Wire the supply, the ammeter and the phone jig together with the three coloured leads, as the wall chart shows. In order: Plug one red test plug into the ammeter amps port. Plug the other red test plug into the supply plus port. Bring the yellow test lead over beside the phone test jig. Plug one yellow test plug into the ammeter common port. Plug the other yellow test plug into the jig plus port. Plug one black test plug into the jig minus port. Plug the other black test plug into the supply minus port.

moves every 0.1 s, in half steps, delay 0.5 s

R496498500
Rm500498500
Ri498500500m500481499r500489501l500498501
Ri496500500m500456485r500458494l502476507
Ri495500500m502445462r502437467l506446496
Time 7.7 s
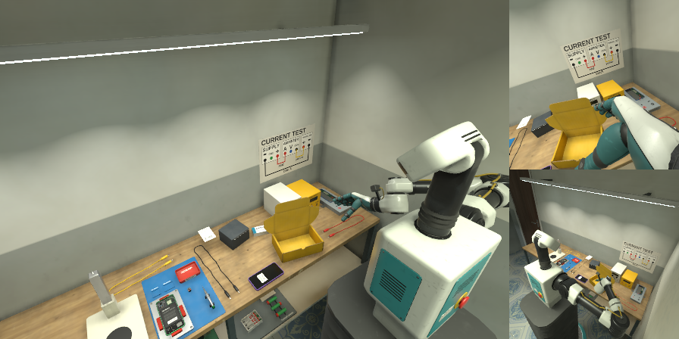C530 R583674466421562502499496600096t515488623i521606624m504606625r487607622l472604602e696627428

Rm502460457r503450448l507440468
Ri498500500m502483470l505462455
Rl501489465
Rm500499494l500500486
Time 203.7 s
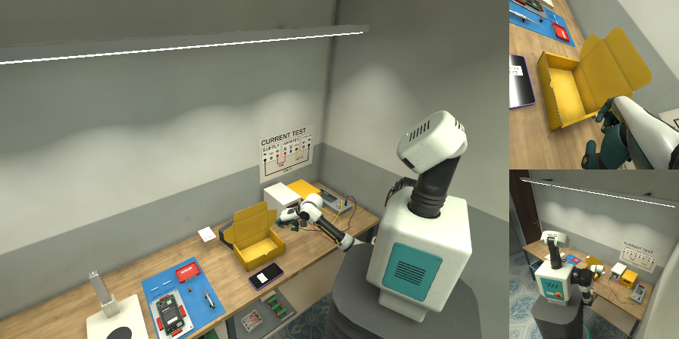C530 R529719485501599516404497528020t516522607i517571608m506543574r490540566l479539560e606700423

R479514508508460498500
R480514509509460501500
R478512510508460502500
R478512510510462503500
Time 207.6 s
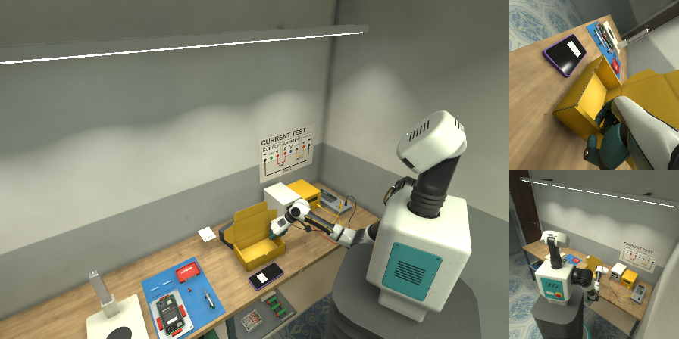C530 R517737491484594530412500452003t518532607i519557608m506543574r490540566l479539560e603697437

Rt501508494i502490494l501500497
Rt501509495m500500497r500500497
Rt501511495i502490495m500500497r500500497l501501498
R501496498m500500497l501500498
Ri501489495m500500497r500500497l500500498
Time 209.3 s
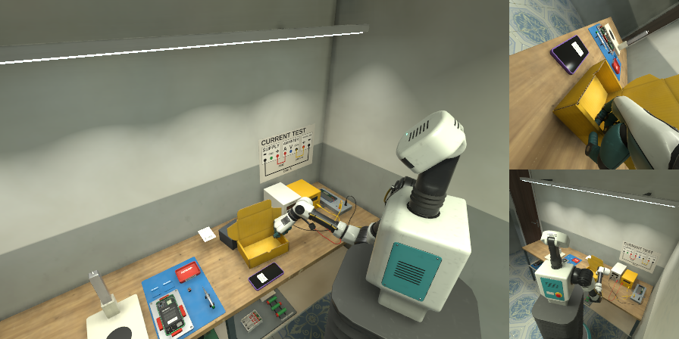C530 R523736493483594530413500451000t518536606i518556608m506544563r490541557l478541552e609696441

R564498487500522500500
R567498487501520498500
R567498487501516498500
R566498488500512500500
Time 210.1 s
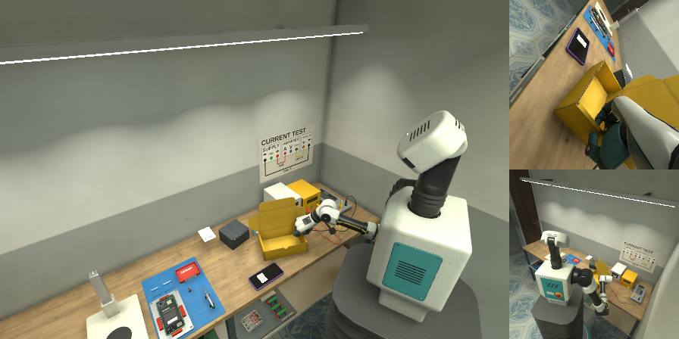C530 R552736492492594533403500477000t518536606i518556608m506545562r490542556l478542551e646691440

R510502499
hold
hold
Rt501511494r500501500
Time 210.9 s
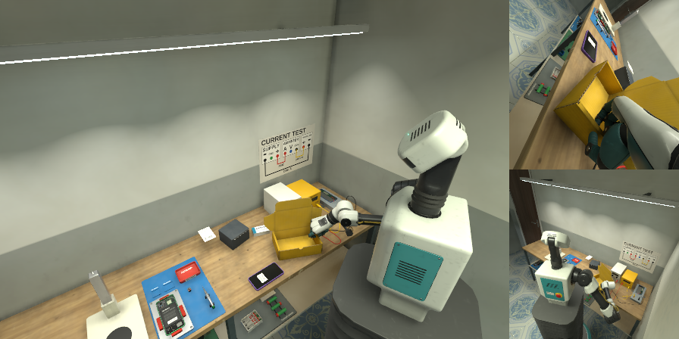C530 R567737491491594533403500476000t518536606i519556608m506545562r490542556l478542551e663678446

hold
R497498501
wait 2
Rt500506498i501493496
Rt501500500i500499500
Rt500498500i500502500
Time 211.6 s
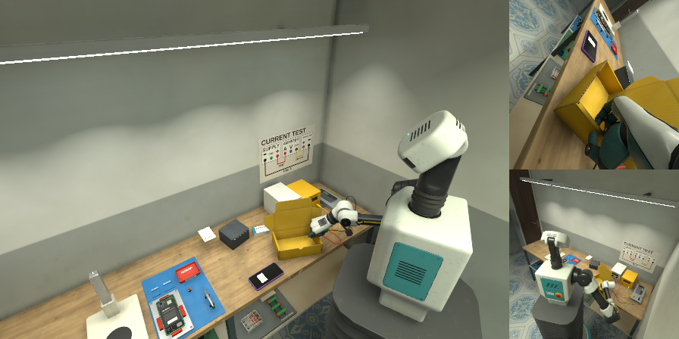C530 R567737491492594533403500476000t518536606i518556608m506545562r490543556l478542551e663678446

Rt500496500i500505500
R498500499t499490500i499513499m500499503r500499502l500499501
Rt498480504i497523500m500499506r500497503l501497503
Rt497486502i497518501r500498506l500499504
Rt498491501m500500506r500499504l500499503
Rt499497499m500500505l500501504
Rm500499505r500500502l501499504
Rr500500502l501499504
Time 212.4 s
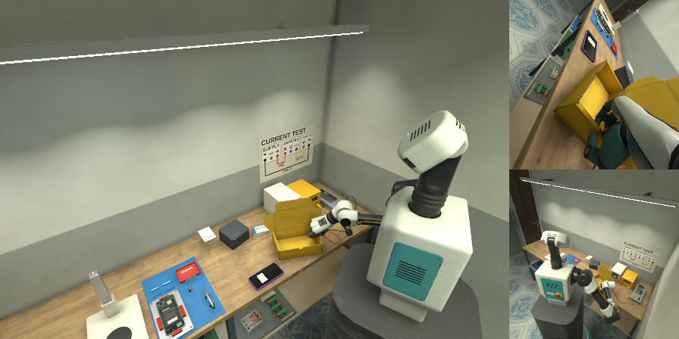C530 R567737491492594533403500476012t518528607i518565608m506545564r490542557l478541551e663678446

Ri500499500r500500502
R498492499r500500502
R497486498m500501501r500500502
R497472498r500500502
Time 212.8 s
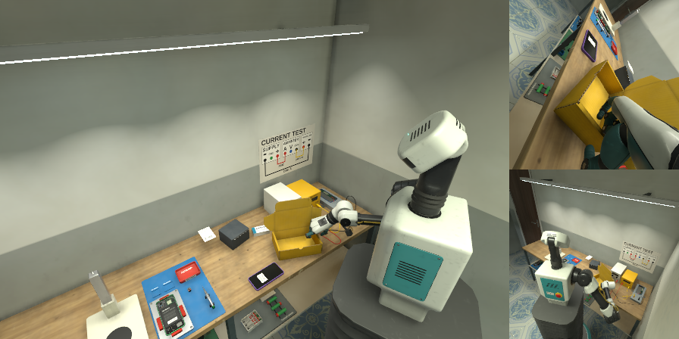C530 R567738491492594533403500476032t516515609i515580609m506544572r490540562l478540556e663678446

R497456498
R491444495503498499500
R482444487503496499500
R465446476504496498500
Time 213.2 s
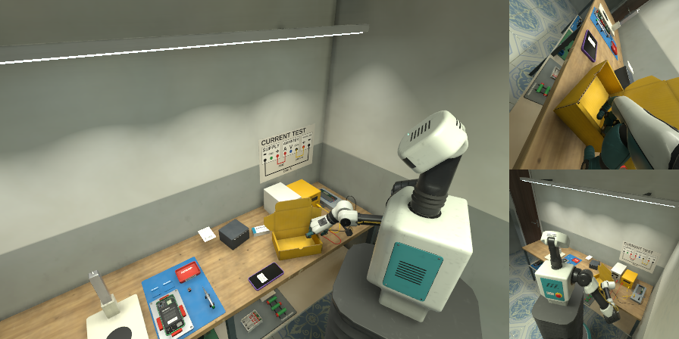C530 R567737491492594533403500476032t516514608i516579609m506543574r490540565l479539559e663677447

R446446465505494499500
R435446456508492498500
R434444451508492495500
R436442452506492494500
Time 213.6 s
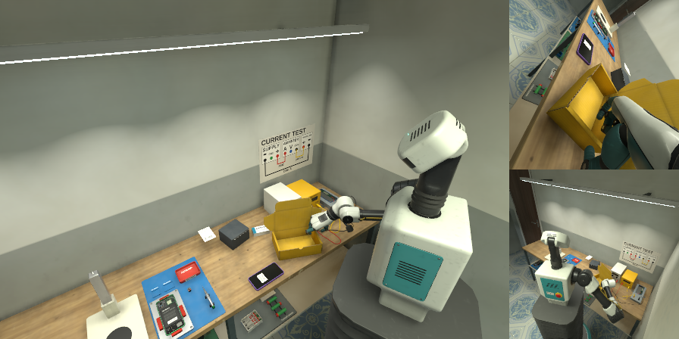C530 R566729491491594534403500475032t516514608i516579609m506544575r490540566l479539560e665671453

R441440455506494494500
R448442459504494493500
R457446462503494495500
R467458470500496496500
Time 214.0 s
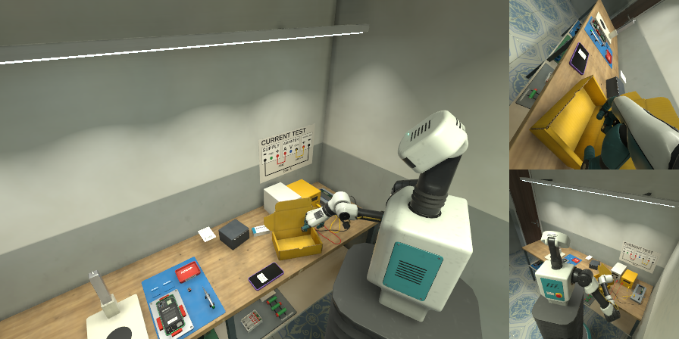C530 R558720485491593537404502472032t516514608i516579609m506544575r490540566l479539560e657682446

R479472480500498496500
R488482488
hold
hold
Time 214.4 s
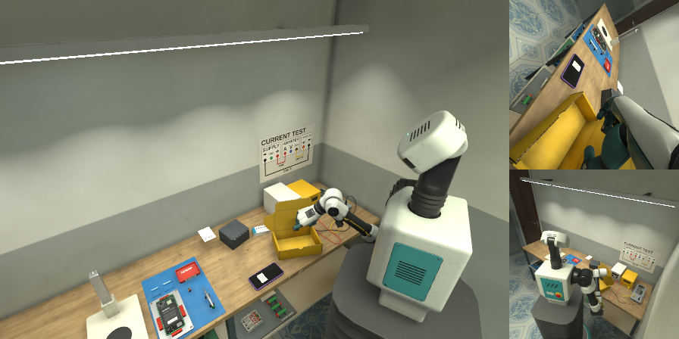C530 R545707475492591540406507467032t516514608i516579609m506544575r490540566l479539560e624700427

hold
hold
hold
hold
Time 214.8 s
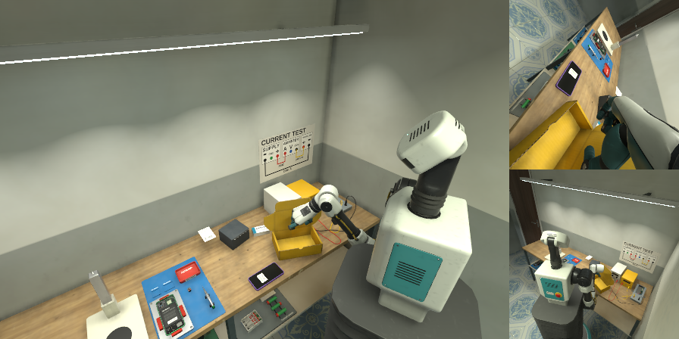C530 R542702472494591541407509466032t516514608i516579609m506544575r490540566l479539560e614701423

hold
hold
hold
hold
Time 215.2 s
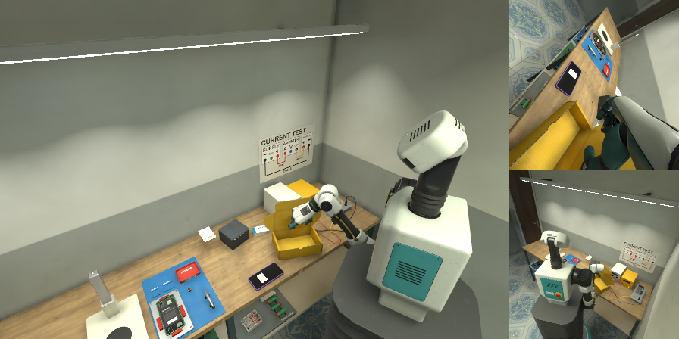C530 R542702472494591540406509466032t516514608i516579609m506544575r490540566l479539560e614701422

hold
hold
hold
hold
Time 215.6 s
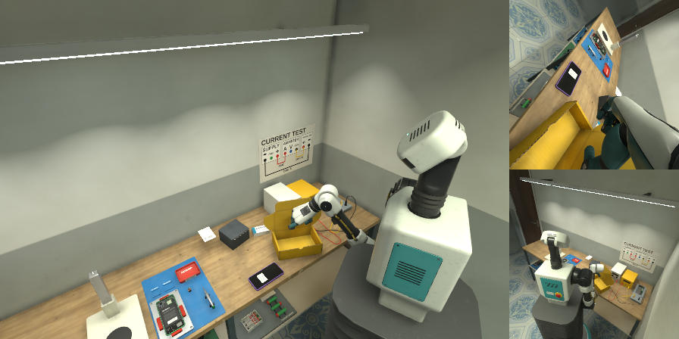C530 R542702472494591540406509466032t516514608i516579609m506544575r490540566l479539560e614701422

hold
hold
hold
hold
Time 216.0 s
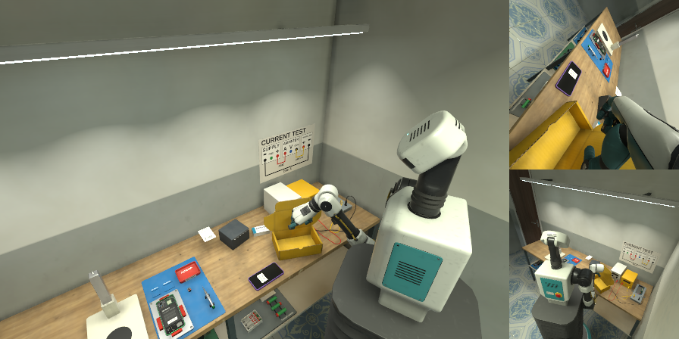C530 R542702472494591540406509466032t516514608i516579609m506544575r490540566l479539560e614701422

done
